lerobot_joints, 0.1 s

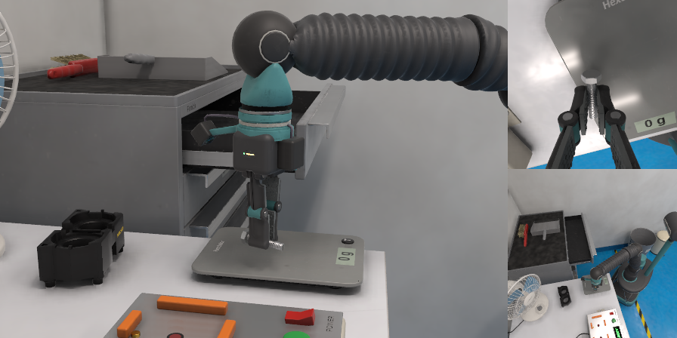R joints 19 13 76 0 91 46, 547 -169 65, 0 0 -100, -91 -43 0, 9. Torso joints 152. Camera 954 411 327, -54 -80 -24, -83 56 1
{"j1.pos": 19.2, "j2.pos": 12.9, "j3.pos": 75.7, "j4.pos": 0.0, "j5.pos": 91.2, "j6.pos": 45.7, "grip.pos": 9, "t1.pos": 151.6}

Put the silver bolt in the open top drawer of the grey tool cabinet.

{"j1.pos": 19.9, "j2.pos": 13.8, "j3.pos": 68.7, "j4.pos": 0.0, "j5.pos": 97.4, "j6.pos": 44.9, "grip.pos": 0, "t1.pos": 151.6}
